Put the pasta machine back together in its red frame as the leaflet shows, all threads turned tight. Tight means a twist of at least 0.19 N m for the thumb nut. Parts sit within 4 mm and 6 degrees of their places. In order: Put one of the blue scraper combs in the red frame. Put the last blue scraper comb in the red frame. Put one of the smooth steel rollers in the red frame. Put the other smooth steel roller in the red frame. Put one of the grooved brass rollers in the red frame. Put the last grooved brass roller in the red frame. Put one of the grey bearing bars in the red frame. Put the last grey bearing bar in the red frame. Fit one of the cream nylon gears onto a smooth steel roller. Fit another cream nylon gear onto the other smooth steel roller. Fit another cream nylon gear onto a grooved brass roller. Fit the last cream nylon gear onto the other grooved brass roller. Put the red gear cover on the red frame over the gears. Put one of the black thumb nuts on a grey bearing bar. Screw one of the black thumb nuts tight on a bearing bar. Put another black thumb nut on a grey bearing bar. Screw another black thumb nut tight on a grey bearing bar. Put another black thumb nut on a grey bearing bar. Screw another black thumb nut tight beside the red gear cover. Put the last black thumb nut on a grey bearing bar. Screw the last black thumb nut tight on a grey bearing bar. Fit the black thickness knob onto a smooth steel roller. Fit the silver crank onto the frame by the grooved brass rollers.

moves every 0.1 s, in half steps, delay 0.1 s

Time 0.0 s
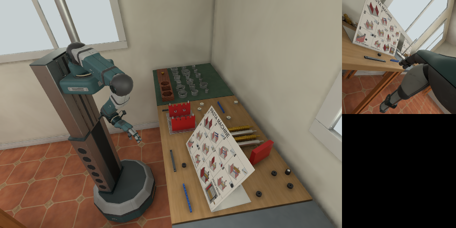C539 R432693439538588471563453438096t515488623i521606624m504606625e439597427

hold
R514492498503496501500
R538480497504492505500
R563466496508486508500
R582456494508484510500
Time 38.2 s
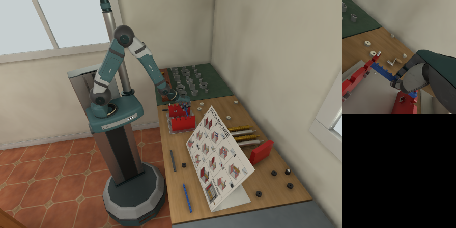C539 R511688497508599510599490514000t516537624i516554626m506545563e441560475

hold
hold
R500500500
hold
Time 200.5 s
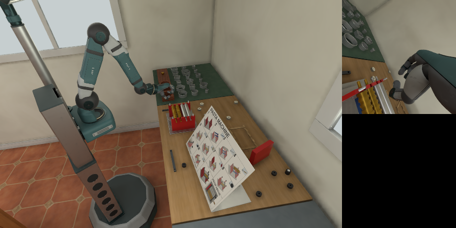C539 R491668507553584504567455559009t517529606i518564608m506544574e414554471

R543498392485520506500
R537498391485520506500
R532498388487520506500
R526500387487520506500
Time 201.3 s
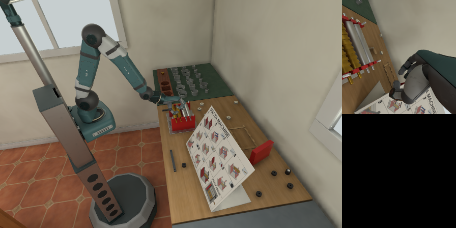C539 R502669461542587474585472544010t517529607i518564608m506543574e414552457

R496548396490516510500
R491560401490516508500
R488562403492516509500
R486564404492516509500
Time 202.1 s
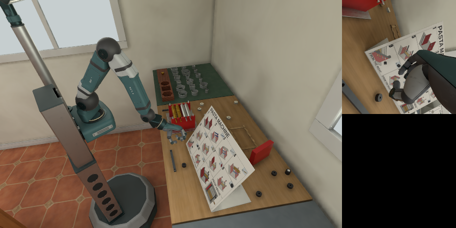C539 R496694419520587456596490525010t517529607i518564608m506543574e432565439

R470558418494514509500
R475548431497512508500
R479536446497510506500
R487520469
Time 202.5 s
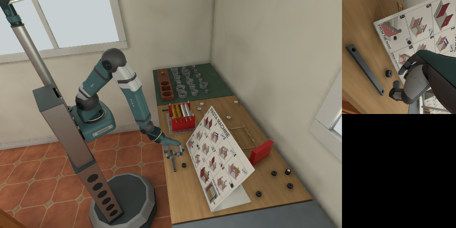C539 R491703406512587453598496517010t517529607i518564608m506543574e436571432

R494508487
R499500496
hold
R500500502
R495512519504500501500
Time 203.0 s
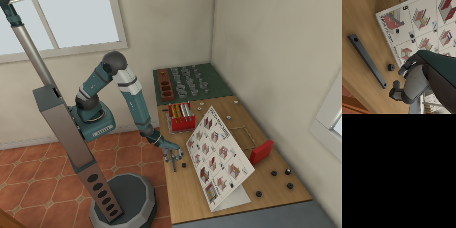C539 R489705403511587452599496516010t517529607i518564608m506543574e437573429

R490524537510500502500
R486534544510500502500
R489538541510500502500
R493538527
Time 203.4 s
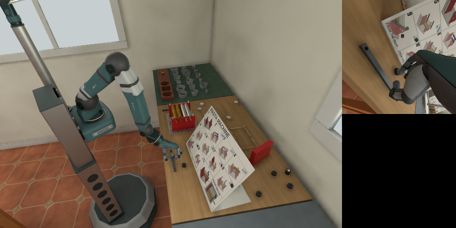C539 R488709409510589456599496516010t517529607i518564608m506543574e440575430

R498532514
R499528506502500500500
R502522502
hold
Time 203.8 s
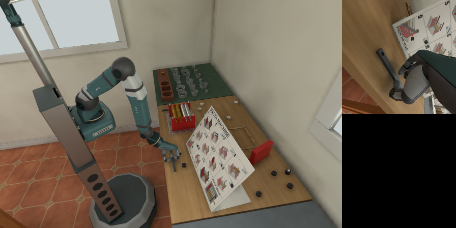C539 R487717413510590458599497515010t517529607i518564608m506543574e444581430

R500504500
Rt501500500i500501500
hold
Rt501505500i500495500
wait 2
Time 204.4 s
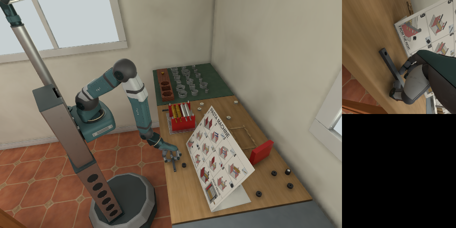C539 R487718413510591459599496515009t517530606i518564607m506543574e445582430

Ri501495500
hold
Rt500497500i500500501
Rt500502498i500497498m500500499
R498504500t501507496i501493496m500500497
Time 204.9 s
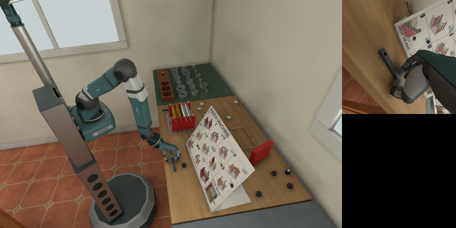C539 R487718413510591459599496515004t517533606i518559608m506543574e445582430

Rt502510496i502491495
Rm500500497
R498500500t501510496i502489495m500500497
R498490500m500500497
R498478500m500500497
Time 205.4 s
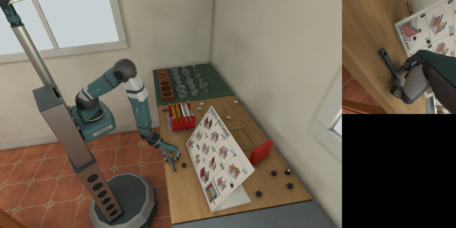C539 R487717413509591459599497515002t518534606i519558607m506544569e445581430

R500462500t501507497i501493497m500500497
R498454500t501504498i501495498m500500497
R498452500t500504498m500500497
R498456498m500500497
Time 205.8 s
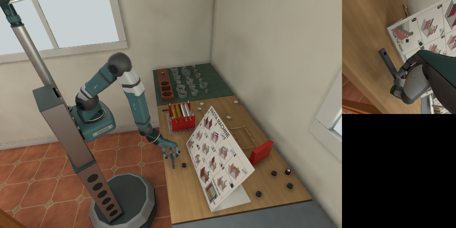C539 R486709413510591459599496515002t518534606i519558608m506544565e439574432

R498474500m500501498
hold
hold
R502500498
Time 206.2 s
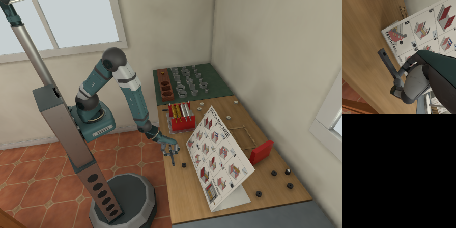C539 R486705413510591459599497515002t518534606i519558608m506544563e436571433

hold
B498500492
B493500479
R498500498 B488500465
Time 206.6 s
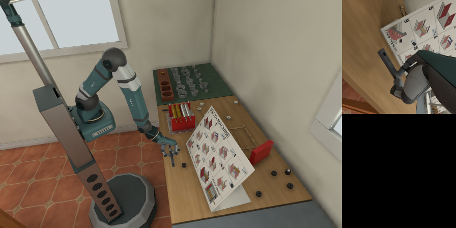C539 R485705411509590458599497513002t518534606i519558608m506545563e436571432

R496500497500500500500 B483501455
B480501445
R500498500 B477501438
B476501434
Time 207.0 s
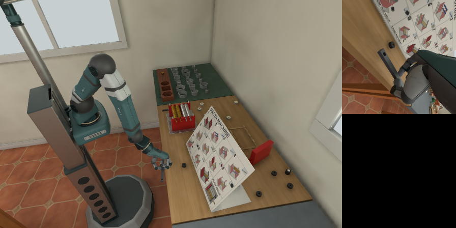C539 R472705388502590457600497498002t518534606i519558608m506545563e428571419

B475501430
B476501432
R500500500 B478501438
B481501446
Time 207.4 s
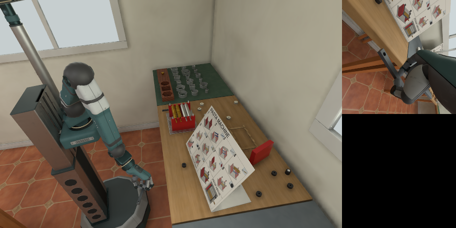C539 R449705362493591458597497477002t518534606i519558608m506545563e412571401

B485500456
B490500468
R501500502 B495500481
B501500491
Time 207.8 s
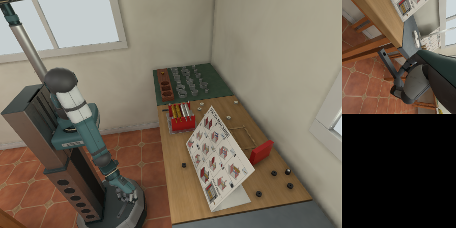C539 R433705349488591459594497466002t518534606i519558608m506545563e400571392

R503500501 B509500491
B519500483
R502500499 B529499472
B537498463
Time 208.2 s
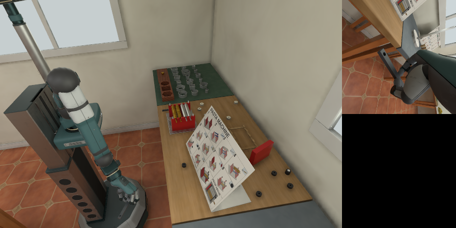C539 R437705349488591459593497464002t518534606i519558608m506545563e403571391

B546498459
B553497456
R502502499 B559496451
B564496448
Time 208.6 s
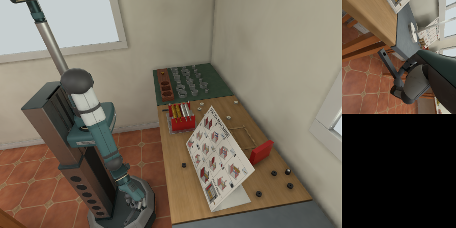C539 R446705341483590461588497453002t518534606i519558608m506545563e416571388

B569496448
B571495446
B572495444
B571495448
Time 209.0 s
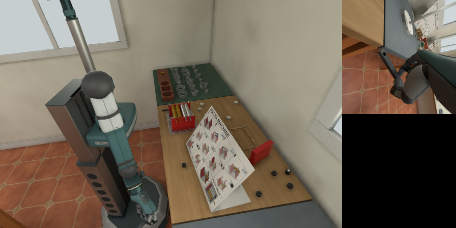C539 R459705328477590464580497440002t518534606i519558608m506545563e436571379

B569496450
B566496453
B561496456
B555497461
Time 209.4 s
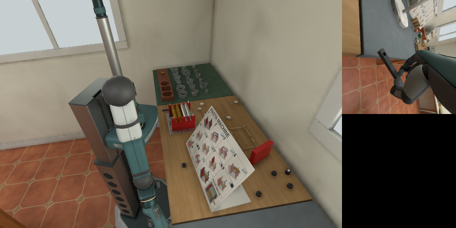C539 R470705314472590468570497428002t518534606i519558608m506545563e455571368

B547497468
R499498501 B540498473
B531498479
B522499486
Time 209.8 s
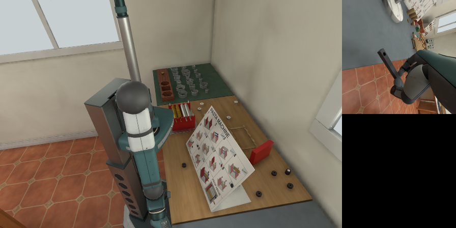C539 R477705304469590471562497422002t518534606i519558608m506545563e468571358

B511499493
R499498502 B503499503
B500499517
B500499534
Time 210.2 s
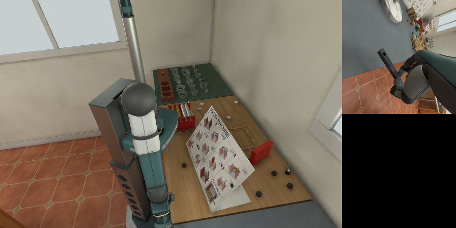C539 R480705302469591471562497422002t518534606i519558608m506545563e472571355

R504500501 B500499547
B500499548
B500499538
B500499520
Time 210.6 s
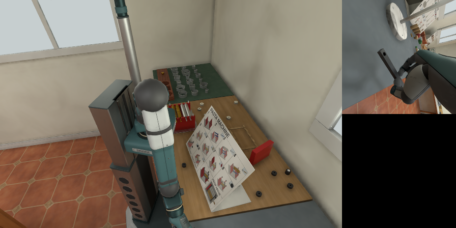C539 R495705308473591467572497430002t518534606i519558608m506545563e480571359

hold
R499500499
hold
R500500500
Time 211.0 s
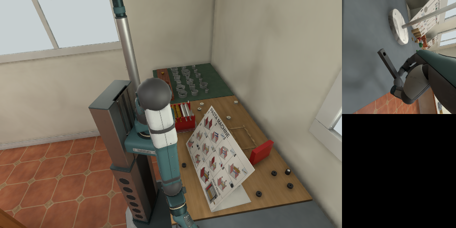C539 R497705308473590467573497432002t518534606i519558608m506545563e482571360

hold
hold
R514486506500496500500 B500500500
R529470514500492500500
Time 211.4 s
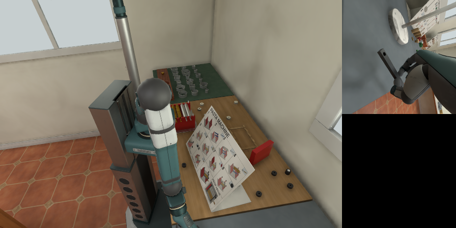C539 R497705308473591467573497432002t518534606i519558608m506545563e482571360

R544452522500488500500
R555440528500484500500
R564430532500482500500i501494497m500501499
R569426535500482500500t500506497i501493496
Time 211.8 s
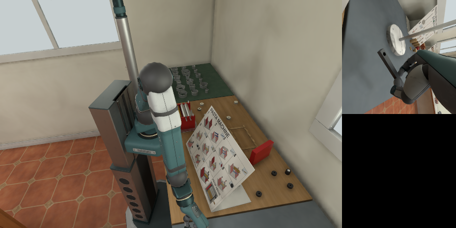C539 R507694313476590464579497439002t518534606i519558608m506545563e484563369

R570424536501480499500
R572424540501480499500t501508496i502491495
R570424545501480499500t501509495i502490494
R567424547500480500500t501510495i502489493
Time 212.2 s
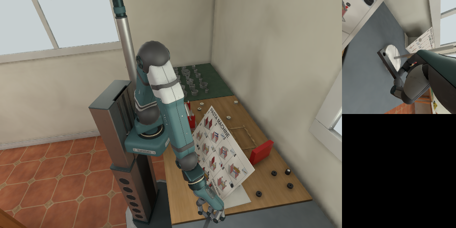C539 R522678321482590461587497451003t518534606i519558608m506546562e482554386

R564424550500480500500
R565424551501480499500
R565424554503480500500
R561424555501480501500
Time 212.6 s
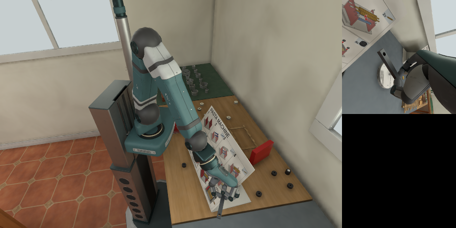C539 R535662331488590459593497464003t518534606i518558608m506546562e476548401

R558422558500480500500
R556422562501480499500
R558426567501478499500
R559436571500478500500
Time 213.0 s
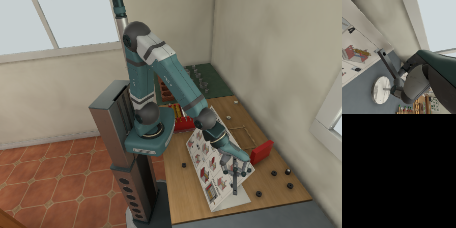C539 R547644345494590457598497481003t518534606i518558608m506546562e466545415

R557456581501476499500
R558474591501474499500
R557488599500472500500
R556498603500470500500
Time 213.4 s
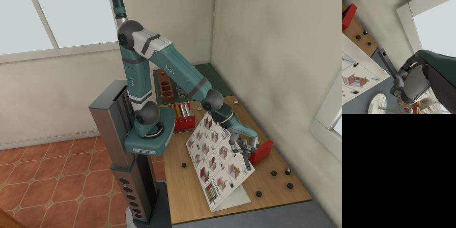C539 R557638359501590457600497496003t518534606i518558608m506546562e462545418

R550500606501470499500
R544500608503472500500
R537500612503472500500
R531502615501470499500
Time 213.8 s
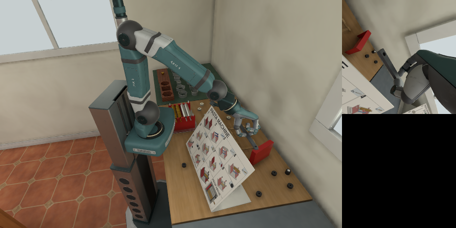C539 R567637380510590458598497517003t518534606i518558608m506546562e461545418

R525502615501470499500
R521500616501470499500
R514500617503470500500
R507500618503470500500
